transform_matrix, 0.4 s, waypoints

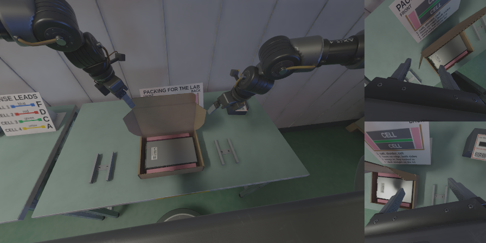R 525 -238 270, 37 19 -91, 30 -95 -7, 110. L 556 160 336, 13 -19 -97, -76 -65 2, 70. Camera 125 -10 704, 62 -8 -78, -13 -99 0
right matrix: 0.880 0.299 0.368 0.525 0.245 -0.951 0.186 -0.238 0.406 -0.073 -0.911 0.270; gripper: 0.110
left matrix: 0.634 -0.763 0.125 0.556 -0.741 -0.645 -0.186 0.160 0.223 0.025 -0.975 0.336; gripper: 0.070

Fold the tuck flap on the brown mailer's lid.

right matrix: 0.783 0.201 0.588 0.549 0.064 -0.967 0.246 -0.258 0.618 -0.155 -0.771 0.219
left matrix: 0.404 -0.906 0.126 0.559 -0.839 -0.422 -0.345 0.132 0.366 0.034 -0.930 0.360
